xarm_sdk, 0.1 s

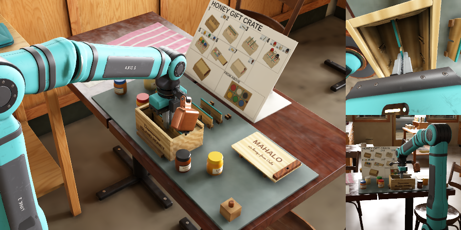R 593 -66 64, 0 0 -100, 94 -33 0, 3. Camera -256 -649 934, 65 43 -63, 56 -83 1
arm.set_servo_cartesian([593.1, -65.9, 64.0, 179.9, 0.0, 70.8])
arm.set_gripper_position(22)

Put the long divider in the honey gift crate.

arm.set_servo_cartesian([593.7, -65.3, 54.0, 179.8, 0.0, 70.8])
arm.set_gripper_position(0)
